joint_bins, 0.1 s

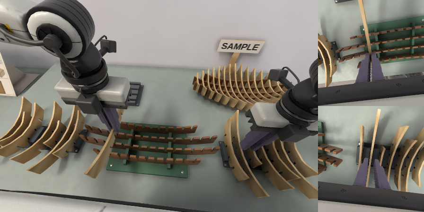R joints 109 65 -107 134 -84 85 -113, 326 -246 87, 0 0 -100, 0 -100 0, 17. L joints 121 43 -109 130 -70 79 81, 324 153 136, 0 2 -100, 0 -100 -2, 5. Torso joints 364. Base. Camera 146 7 467, 62 6 -78, 9 -100 0

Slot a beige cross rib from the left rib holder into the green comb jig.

128 128 128 128 128 128 128 33 125 112 132 121 129 125 137 0 128 128 128 128
